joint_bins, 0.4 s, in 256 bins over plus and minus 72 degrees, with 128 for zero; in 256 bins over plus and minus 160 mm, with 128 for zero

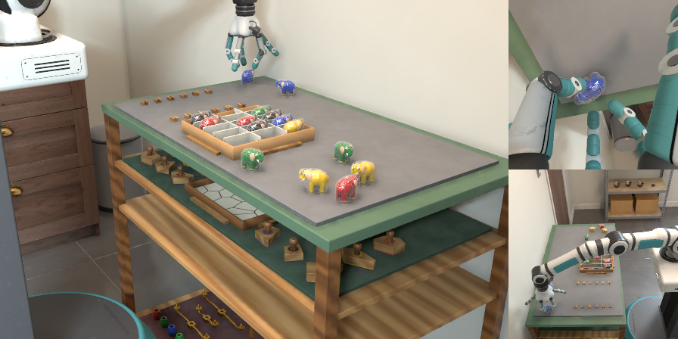R joints -16 74 36 0 69 -95, 786 205 76, 3 1 -100, -35 94 0, 42, tips 0 -29 146, 112 -37 129, 17 24 146, -17 23 147, -111 -36 131. Torso joints 679. Base. Camera -307 -1413 522, 53 76 -38, 82 -57 0

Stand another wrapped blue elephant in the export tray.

128 132 125 128 127 128 67 128 128 128 128 128 128 128 128 128 128 128 128 128 128 128 128 128 128 128
